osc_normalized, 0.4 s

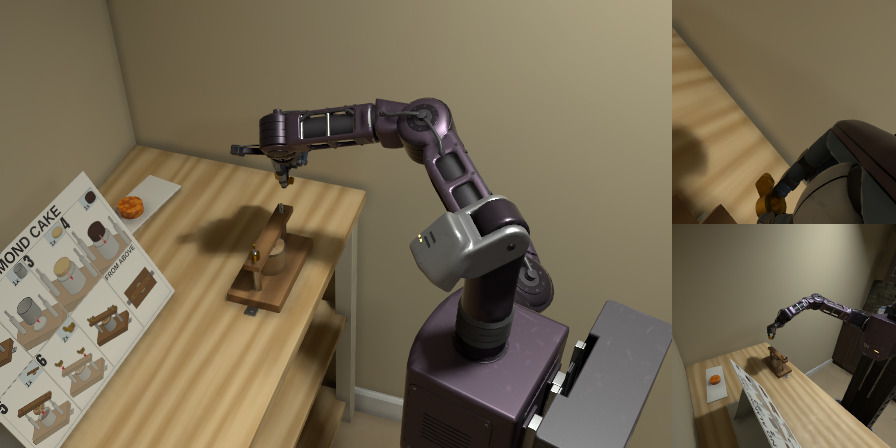R 608 -346 1044, 0 -1 -100, 44 -90 0, 6, tips 13 26 105, 13 52 105, 6 38 53, -9 36 47, -18 35 43. Base. Camera -156 637 2042, 41 -62 -67, -84 -54 -1

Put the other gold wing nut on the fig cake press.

[0.012, 0.072, -0.040, -0.001, -0.002, 0.055, 1.00, 0.000, 0.000, 0.000, 0.000, 0.000, 0.000, 0.000, 0.000, 0.000, 0.000, 0.000, 0.000, 0.000, 0.000, 0.000, 0.000, 0.000, 0.000]
